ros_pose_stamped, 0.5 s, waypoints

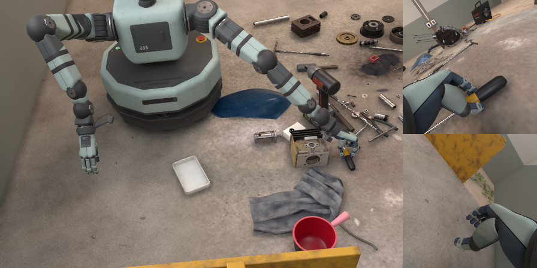R 552 -222 194, 9 0 -100, 100 0 9, 46, tips 13 10 104, 18 69 105, 3 69 105, -10 69 102. L 469 716 15, 37 9 -92, 3 -100 -8, 19, tips 12 -13 105, 19 -44 106, 5 -44 105, -8 -34 53. Camera 1550 200 1323, -70 -3 -72, 5 99 -9
right_pose: {position: {x: 0.5520, y: -0.2225, z: 0.1941}, orientation: {x: 0.708, y: 0.705, z: 0.032, w: 0.032}}
right_gripper: {position: 0.0459}
right_thumb: {thumb_x: 0.0126, thumb_y: 0.0103, thumb_z: 0.1044}
right_index: {index_x: 0.0177, index_y: 0.0687, index_z: 0.1054}
right_middle: {middle_x: 0.0034, middle_y: 0.0690, middle_z: 0.1048}
right_ring: {ring_x: -0.0104, ring_y: 0.0692, ring_z: 0.1022}
left_pose: {position: {x: 0.4691, y: 0.7164, z: 0.0148}, orientation: {x: -0.981, y: -0.006, z: -0.189, w: 0.044}}
left_gripper: {position: 0.0192}
left_thumb: {thumb_x: 0.0124, thumb_y: -0.0127, thumb_z: 0.1045}
left_index: {index_x: 0.0185, index_y: -0.0444, index_z: 0.1060}
left_middle: {middle_x: 0.0050, middle_y: -0.0445, middle_z: 0.1046}
left_ring: {ring_x: -0.0082, ring_y: -0.0339, ring_z: 0.0530}

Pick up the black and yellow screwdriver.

right_pose: {position: {x: 0.5520, y: -0.2223, z: 0.1941}, orientation: {x: 0.708, y: 0.705, z: 0.032, w: 0.033}}
right_gripper: {position: 0.0460}
right_thumb: {thumb_x: 0.0123, thumb_y: 0.0102, thumb_z: 0.1045}
right_index: {index_x: 0.0176, index_y: 0.0687, index_z: 0.1055}
right_middle: {middle_x: 0.0034, middle_y: 0.0689, middle_z: 0.1052}
right_ring: {ring_x: -0.0104, ring_y: 0.0699, ring_z: 0.1022}
left_pose: {position: {x: 0.4680, y: 0.7169, z: 0.0102}, orientation: {x: -0.981, y: -0.006, z: -0.187, w: 0.046}}
left_gripper: {position: 0.0035}
left_thumb: {thumb_x: 0.0157, thumb_y: -0.0388, thumb_z: 0.0987}
left_index: {index_x: 0.0167, index_y: -0.0301, index_z: 0.1008}
left_middle: {middle_x: 0.0040, middle_y: -0.0354, middle_z: 0.1006}
left_ring: {ring_x: -0.0082, ring_y: -0.0350, ring_z: 0.0478}
